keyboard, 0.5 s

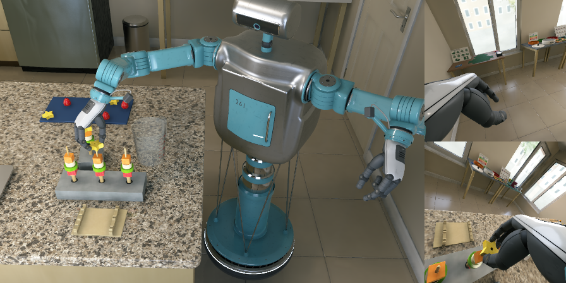R -335 792 978, 7 99 -8, -75 0 -66, 24, tips 15 23 125, 21 66 125, 4 58 126. L 398 700 712, -49 87 -6, -12 0 99, 14, tips 15 -27 124, 15 -67 125, 7 -44 74. Base. Camera 991, 2 62 79, 100 -4 0

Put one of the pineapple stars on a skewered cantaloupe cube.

R> d1 f27 x15
